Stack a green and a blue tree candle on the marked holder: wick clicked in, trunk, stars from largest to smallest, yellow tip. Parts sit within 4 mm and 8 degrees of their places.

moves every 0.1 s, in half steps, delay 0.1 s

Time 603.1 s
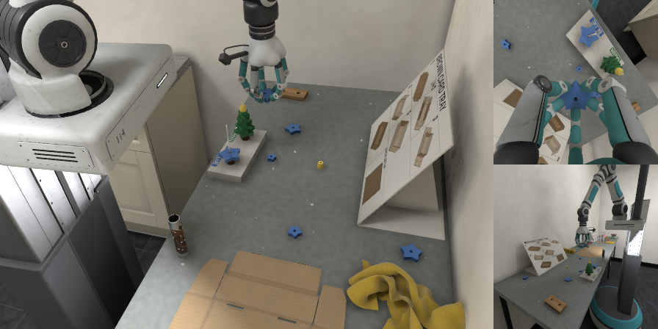C539 R504634480500600500545500589035t500474646i524492646m515521646r485521646l475492646e460488440

hold
R486498498500516500500
R474498496500530500500
R468496495500536500500t500503499i494501498m498494498
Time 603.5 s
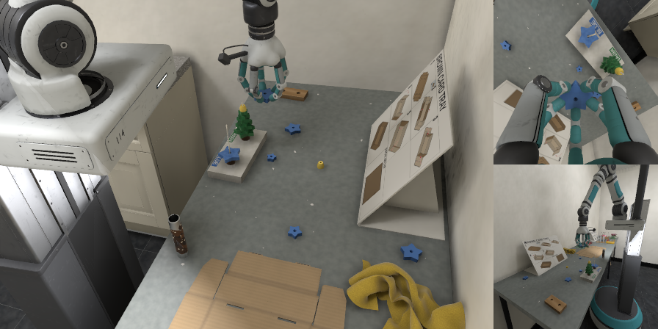C539 R502634480500600500552500585035t500474646i524492646m515521646r485521646l475492646e459487439

R468496495500538500500
R470496497500540500500
R468498497500540500500
R468498497500538500500
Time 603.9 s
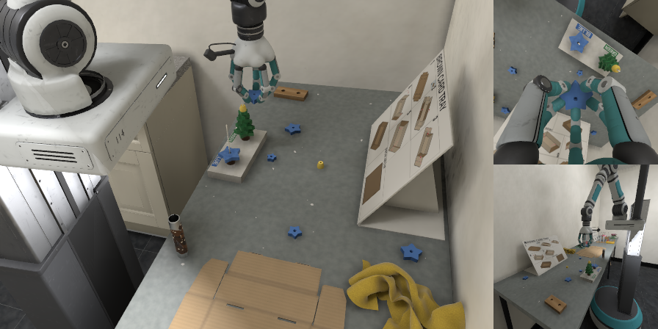C539 R496633480500600500574500567035t500474646i524491646m516520646r485521646l475492646e456485439

R468498495500538500500
R470496495500538500500
R470496495500540502500
R470498495500540502500
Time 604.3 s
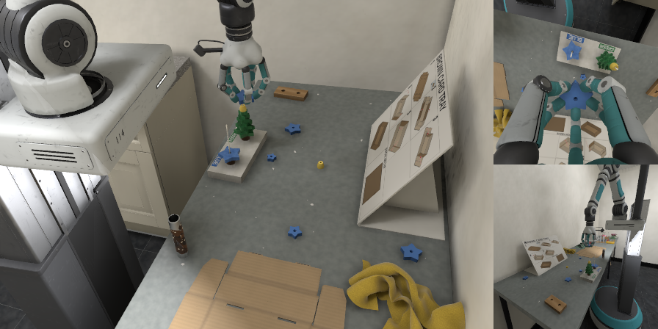C539 R489633479500600500590500544035t500474646i524491646m516520646r485521646l475492646e453484439

R468498495500538500500
R468498495500538500500i494503497l504500499
R470496497500538500500
R470498495500538500500
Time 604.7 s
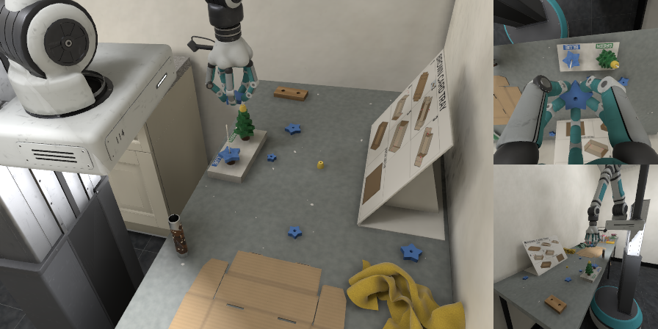C539 R483633479500600500599500516035t500474646i524492646m516520646r485521646l475491646e450482439

R472498496500534500500
R478498497500522500500
R486498498
R492498499
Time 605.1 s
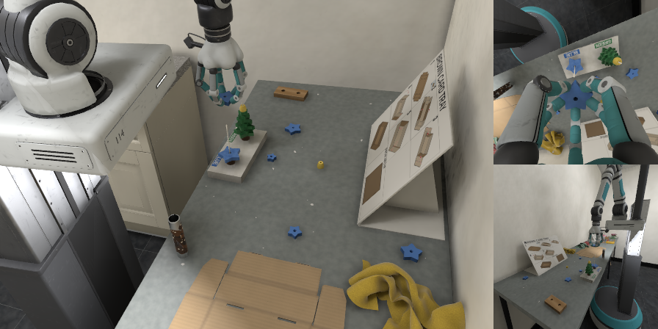C539 R478633478500600499600500496035t500474646i524492646m515520646r485521646l475491646e448481438

R496498497502500500500
hold
R500498498
hold
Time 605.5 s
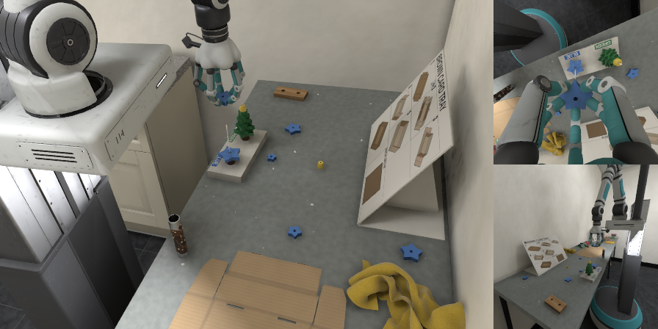C539 R478633478500600500600500495035t500474646i524492646m515520646r485521646l475491646e447481438

hold
hold
R500500498
hold
hold
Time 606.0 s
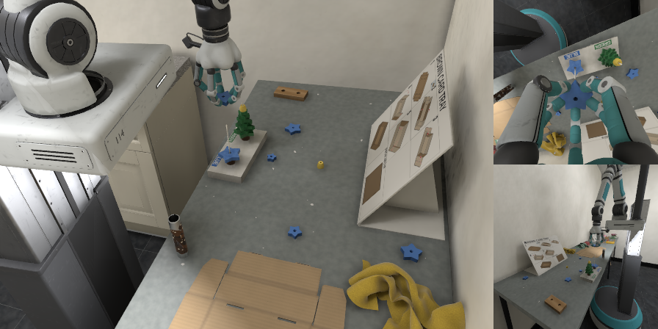C539 R478633479500600500600500495035t500474646i524492646m515520646r485521646l475491646e448481438

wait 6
R499518496
R499540496
R498558498
R498566498t500504498i494502497m497495497l504501498
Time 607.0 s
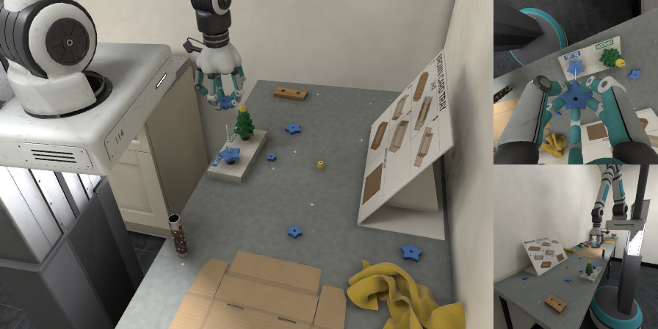C539 R478639478500600500600500495035t500474646i524492646m515520646r485521646l475491646e452486443

R498556498
R498540498
R498526498
R498522498
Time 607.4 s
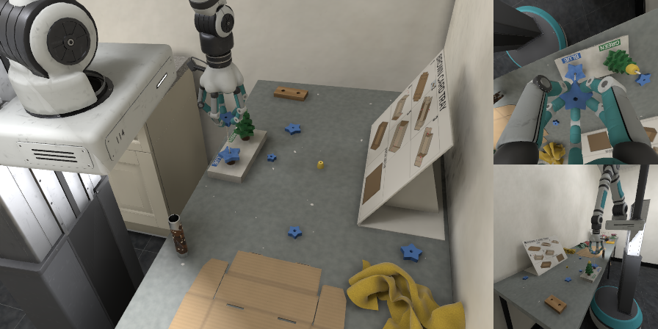C539 R478649478500600500600500495035t500474646i524492646m515520646r484520646l475491646e456491449

R498526498
R498536498
R498550498
R498560498
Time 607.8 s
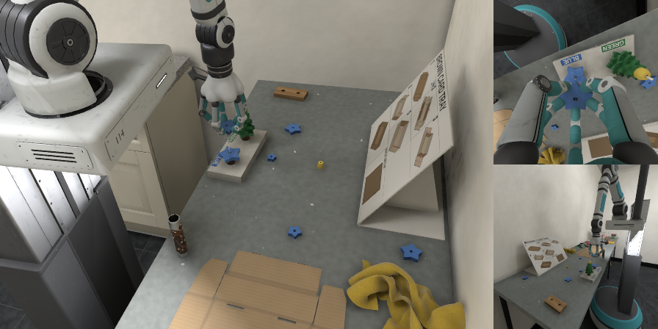C539 R478657478500600500600500495035t500474646i524492646m515520646r484520646l475491646e460498455

R498566498
R499564496
R498550498
R498534498t500503499i496501498m498497499r502497498l503501499
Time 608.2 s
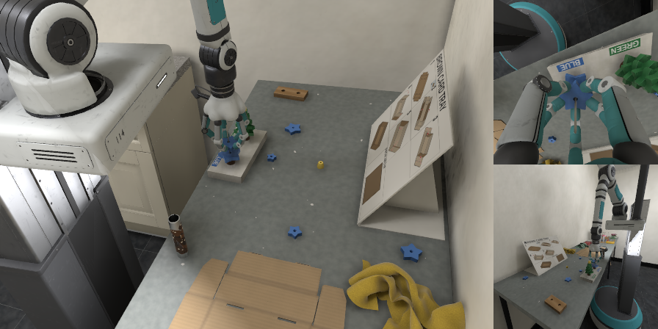C539 R478670478500600500600500495035t500474646i524492646m515520646r484520646l475491646e465507461

R498516498t500501500i499500500m499499500r501499500l501500500
R498504498t500499500i501500500m501500500r500501500l499500500
Rr500501500
Rt500499500m501501500r499501500l499500500
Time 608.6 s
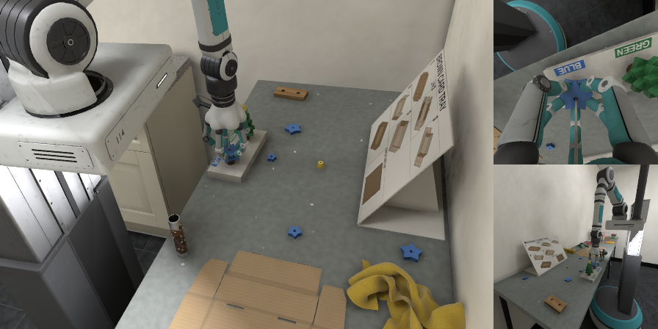C539 R477674478500600500600500495037t500473646i525491646m516521646r484521646l474491646e467511463

Rt500499500i501500500r499501500l499499500
Rt500499500l499499500
hold
Rt500499500i501499500m501501500r499501500l499500500
Rt500499500i502499500m501502500r499502500l499500500
Rt500498500l498500500
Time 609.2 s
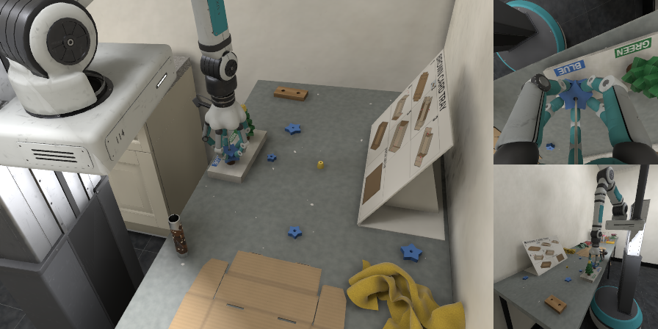C539 R477674478500600500600500495041t500471646i527491646m517522646r483523646l473490646e467511463

Rm501502500
Ri501500501r500501501
R500496498i502500501r499501501
R500486498m501501500
R498470498t500499500i501500500
R498444498l499500501
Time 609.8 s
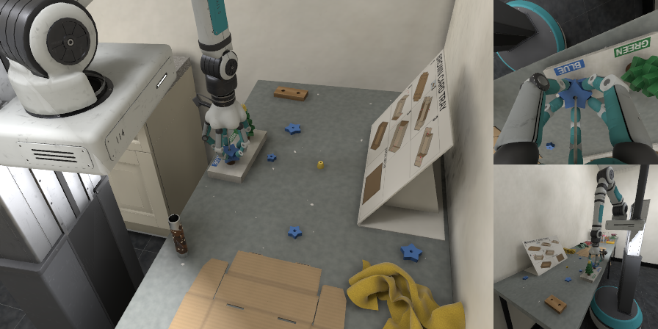C539 R478673478500600500600500495045t500470646i529490647m518524646r482525647l471490646e466510463

R498422498
R498408500
R500406500
R507422505498494500500
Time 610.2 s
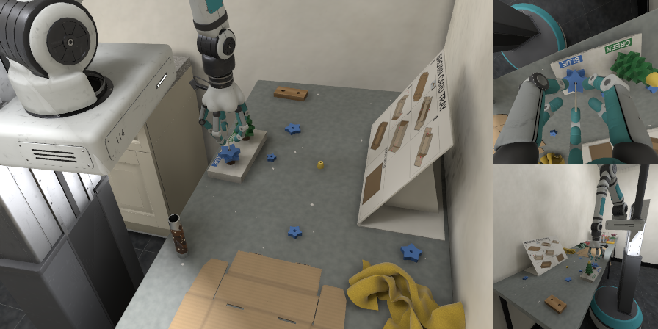C539 R478656478500600501600500495046t500469646i530490647m518525646r482525647l470490647e458494452

R518442515498488500500
R539470536500482500500
R559494552500480500500
R571518562500476502500
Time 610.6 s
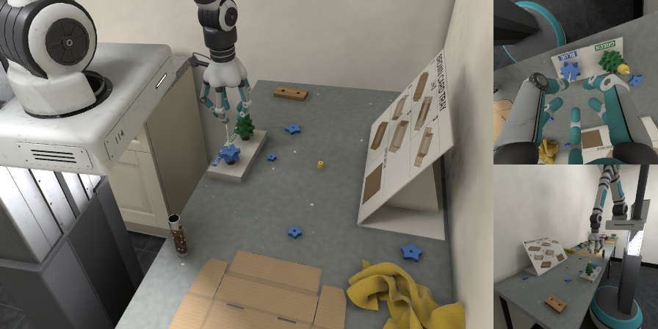C539 R483646483500600500600500505046t500469646i530490647m519525646r482525647l470490647e457492449

R575530566500474500500
R575540564500474500500
R573542564500474498500
R571546564502474498500
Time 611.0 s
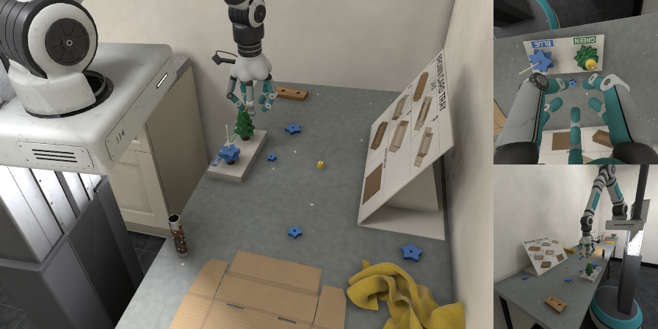C539 R500653498499600499597501524046t500469646i530490647m519525646r482525647l470490647e467505458

R569548564502472498500
R569552562500472500500
R568554559500474498500
R557554551502476498500
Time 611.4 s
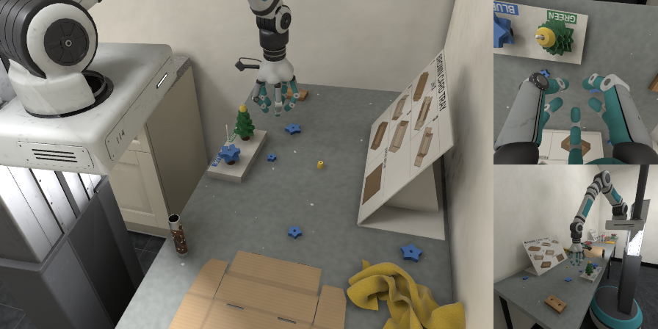C539 R513663510499600499591501541046t500469646i530490647m519525646r482525647l470490647e473518463

R546550542502480498500
R530542527502486498500
R518532515
R507520507
